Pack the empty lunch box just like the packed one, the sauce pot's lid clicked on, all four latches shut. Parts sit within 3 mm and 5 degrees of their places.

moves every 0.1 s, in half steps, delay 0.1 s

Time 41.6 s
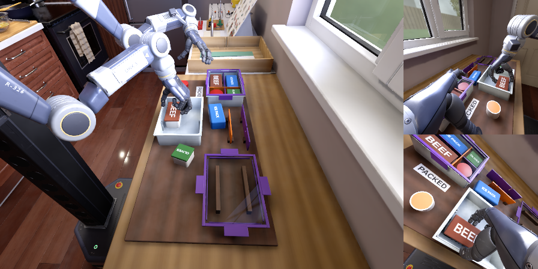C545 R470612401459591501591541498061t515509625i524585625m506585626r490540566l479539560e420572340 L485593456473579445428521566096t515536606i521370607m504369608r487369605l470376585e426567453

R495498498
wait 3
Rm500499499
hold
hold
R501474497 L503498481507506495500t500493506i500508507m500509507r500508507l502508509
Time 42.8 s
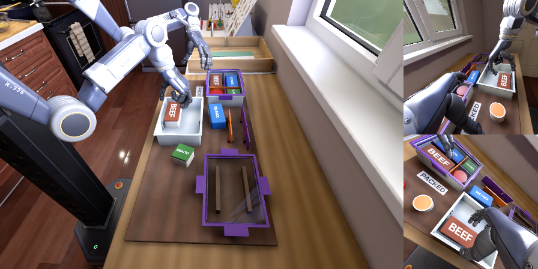C545 R471601397463593503593537503060t515509625i524584625m506584625r490540566l479539560e420572339 L488594448476587457437520575096t515525616i521382616m504381617r487381615l472387596e426568450

R500484425519476484500 L520502436521520477500t500503498i500501501m500501500r500502501
R501492422519476484500 L520502438519520477500t500506496i500503502m500503502
R504494423521478483500 L521504440521518477500t500500499m500503503
R503494421522478485500 L521506440520518475500t500497502l499497498
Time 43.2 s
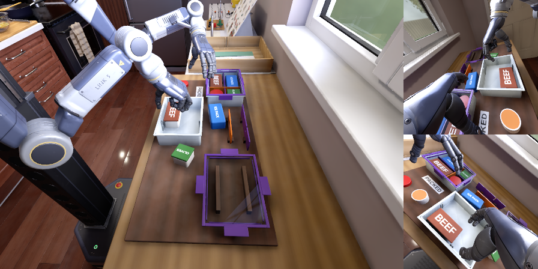C545 R472597381474596511594523524061t515509625i524585625m506585626r490540566l479539560e410579326 L494595435486596475453516587096t515527615i521384618m504383618r487384616l473390598e425571444

R504494419523478487500 L520504438518518475500
R505494416525478488500 L522504437517518474500t500497502i500502501m500501501
R504494414526478490500 L522506437517518472500t500494502i500504502m500503501
R504494414526478490500 L520506438517518472500t500499500i500499500m500501500
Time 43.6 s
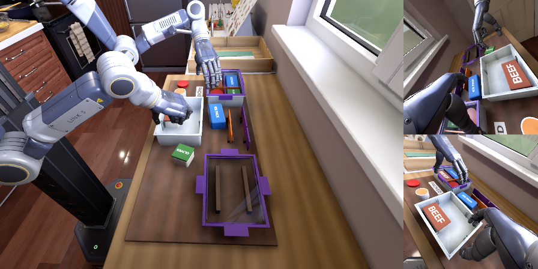C545 R474596364480595525590507543061t515509625i524585625m506585626r490540566l479539560e397582317 L500597422503599490468510594096t515522618i521386619m504384620r487384616l472387596e424573439

R506494413529480491500 L520506438515516473500i500498500m500499500
R505494412529480493500 L520506438514516471500i500498499
R507494411528480495500 L521508440514516471500
R507494415527480498500 L520512442512516471500
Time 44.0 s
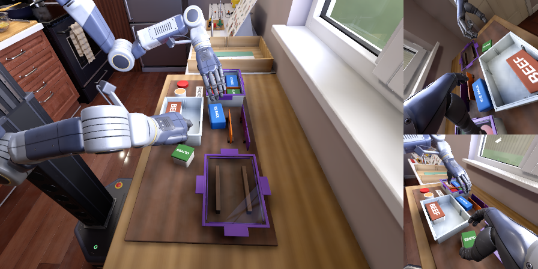C545 R476595345481588543583491556061t515509625i524585625m506585626r490540566l479539560e394582317 L506598409524597501482504598096t515521618i521385619m504384620r487384616l472387596e422575434

R506494424525482498500 L516518448509514473500
R504494440519488499500 L510528466506508483500
R503496458513492501500 L504532483503504490500
R500498478507494501500 L499520496
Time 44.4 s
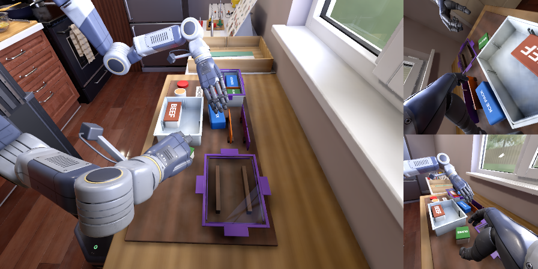C545 R477593330477580555576479562061t515509625i524585625m506585626r490540566l479539560e405581315 L510603400539592504491499600096t515522617i521385619m504384620r487384616l472387596e419577431

L496506501
hold
hold
hold
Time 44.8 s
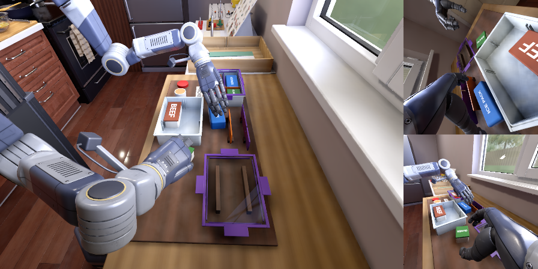C545 R477593328475579556575478563061t515509625i524585625m506585626r490540566l479539560e407580315 L510605399541591504491499600096t515522617i521385619m504384620r487384616l472387596e418577431

hold
hold
hold
R497500503 L499498503
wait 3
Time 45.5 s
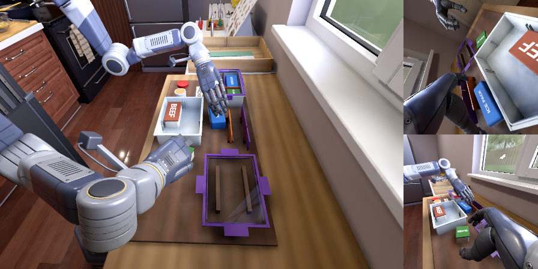C545 R477593329475579556575479563061t515509625i524585625m506585626r490540566l479539560e407580315 L510605400540591504491500600096t515522617i521385619m504384620r487384616l472387596e418577431

L498522501
L498544501
L498550501
L500548500
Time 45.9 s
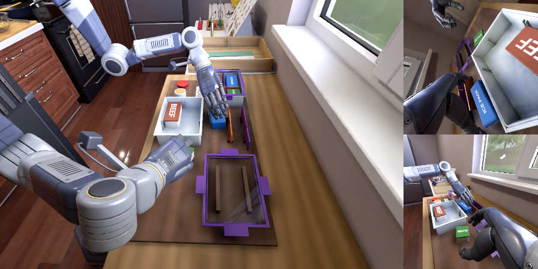C545 R477593329475579556575479563061t515509625i524585625m506585626r490540566l479539560e407580315 L510610400540591504491499600096t515522617i521385619m504384620r487384616l472387596e417578430

L499542498
L497532499
L496516500
L496504501
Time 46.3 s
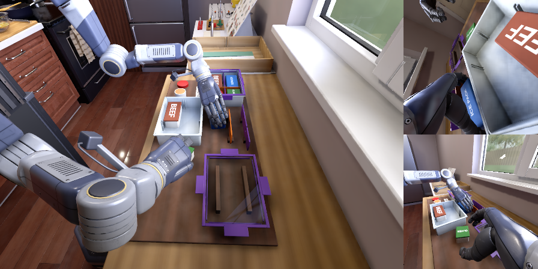C545 R477593329475579556575479563061t515509625i524585625m506585626r490540566l479539560e407580315 L511619400540591504491500600096t515522617i521384618m504384620r487384616l472387596e415578430

hold
hold
hold
Lt500496503m500506503r500504503l500504503
L498496501r500505503l500505504
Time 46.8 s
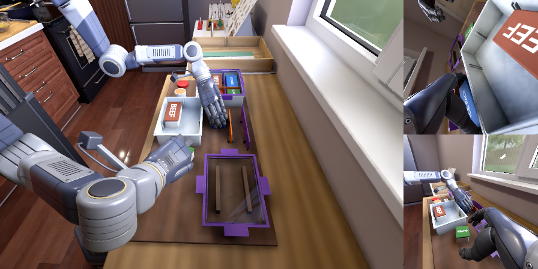C545 R477593329475579556575479563061t515509625i524585625m506585626r490540566l479539560e407580315 L510620400540591504491500600096t515522617i521384618m504384620r487384616l472387596e415578430

Lt501500500m500506503r500505503
L499496498t501498500i500503501m500500499r500505502l500504503
Lt501492502i500506502m500501499
L498496501t500486504i500508503m500502499r500502501
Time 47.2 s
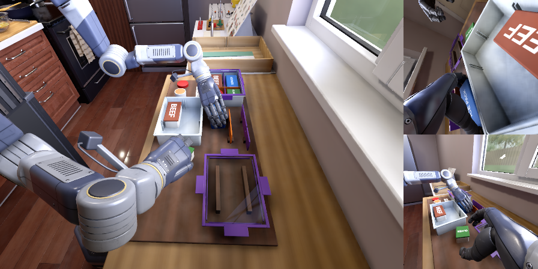C545 R477593329475579556575479563061t515509625i524585625m506585626r490540566l479539560e407580315 L511620400540591504491499600096t515521618i521386619m504389622r488390620l472393600e415578430

L498486501t499487504
L498472501i500507503m500504501r500503501
L498452501t498491503r500505501
L496436500t497491502i500509504m500505502
